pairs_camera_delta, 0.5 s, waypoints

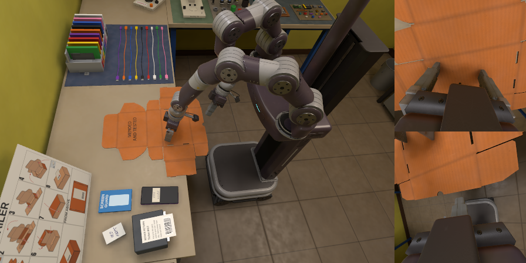R 58 -94 1198, -46 73 50, -16 -62 77, 0. L -124 -6 1115, -25 51 82, 22 -80 56, 94. Base. Camera 1709, 10 -55 -83

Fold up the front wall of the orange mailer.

R: position x=-19 y=+6 z=+20 rotation rx=-0.4 ry=-2.1 rz=+1.9 | L: position x=+0 y=+5 z=+8 rotation rx=+0.1 ry=+0.0 rz=+0.0 grip=+1 | base forward=+0 left=+0 turn_left=+0.0
